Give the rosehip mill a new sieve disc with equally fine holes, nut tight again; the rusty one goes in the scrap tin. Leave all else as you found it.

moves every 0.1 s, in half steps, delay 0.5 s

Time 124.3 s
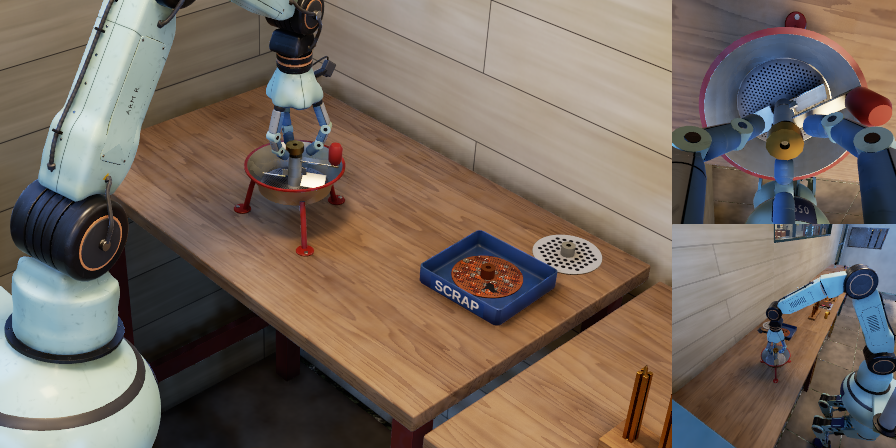C534 R488740670500600500556500417040t500472647i524514646m476514646e445636607

R500500500500390500500
R500500500500390500500
R500500500500390500500
R500500500500392500500
R500500500500392500500
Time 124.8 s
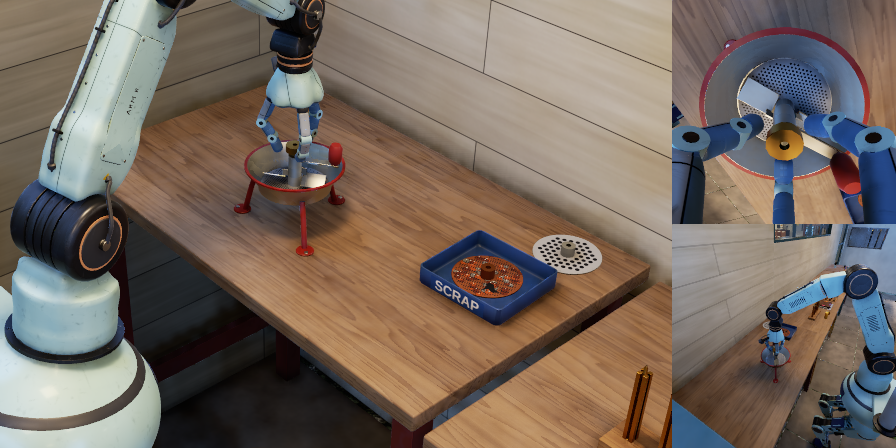C534 R488740670500600500600500505040t500472647i524514646m475514647e445636607

R500500500498390500500
R500500500498390500500
R500500500500390500500
R500500500500390500500
R500500500500390500500
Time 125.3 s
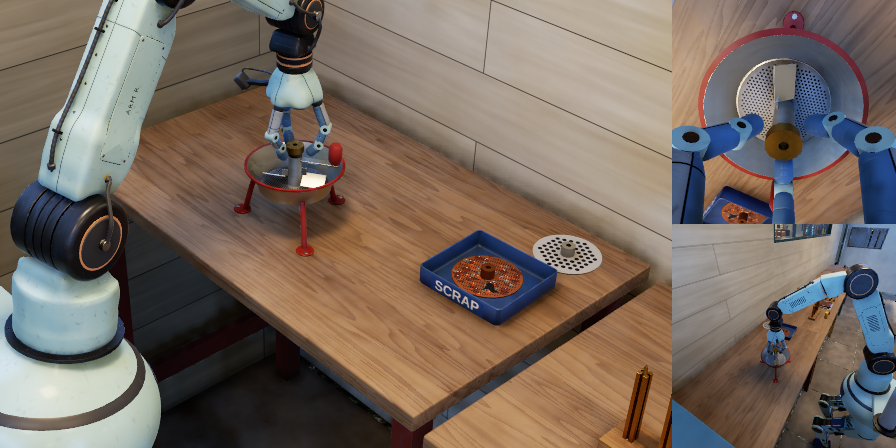C534 R488740670500600501547499588040t500472647i524514646m475514647e445636606

R500500500498390500500
R500500500498388500500
R500500500500390502500
R500500500500392502500
R500500500500398500500
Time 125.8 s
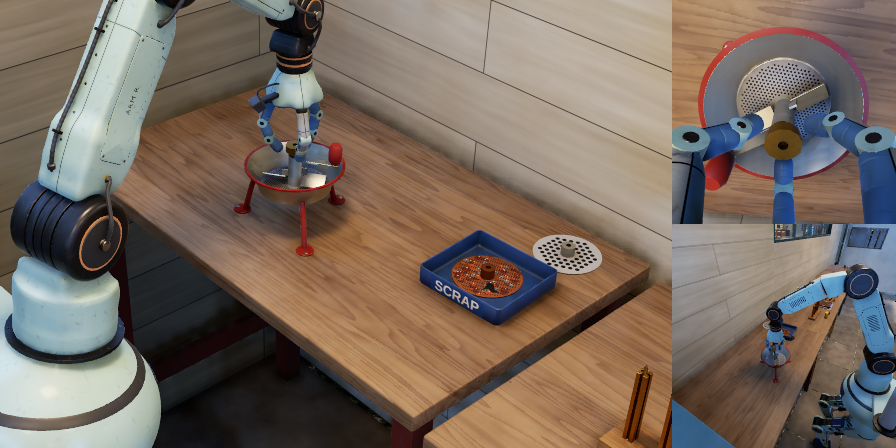C534 R488740670500600501448500586040t500472647i524514646m475514647e445636606

R500500500500438500500
R500500500500476500500
hold
hold
Rt500505500i497498501m505497500
